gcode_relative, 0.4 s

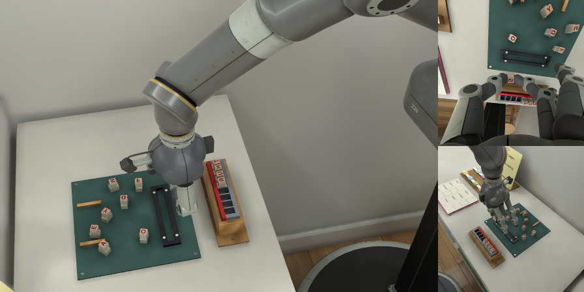R 571 -129 105, 0 -4 -100, -1 -100 4, 8, tips 0 -18 175, 30 95 176, 0 14 178, -30 96 176. Camera 749 579 1001, -24 -65 -72, -94 33 1

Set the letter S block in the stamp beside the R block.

G91 G1 X-41.8 Y-13.8 Z4.3 A0.0 B-0.1 C35.2 S0.0
